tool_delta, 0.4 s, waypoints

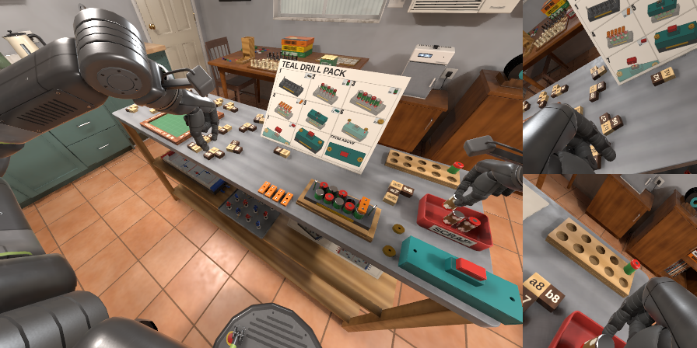R 452 350 239, 0 100 0, 58 0 81, 8, tips 15 31 124, 15 62 125, 7 45 63, -10 42 56, -22 42 50. L -134 246 346, 0 100 0, -31 0 -95, 14, tips 15 -27 125, 15 -67 125, 6 -44 74, -10 -40 66, -21 -39 59. Base. Head 18 40. Camera 417, -3 73 69, 100 4 0

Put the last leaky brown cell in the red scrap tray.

R499500533500500500492t501515495i502486495m500500500r500499501l500500500 L500500500500500500501t500499500i500500500m500500500r500500500l500500500 B500500500
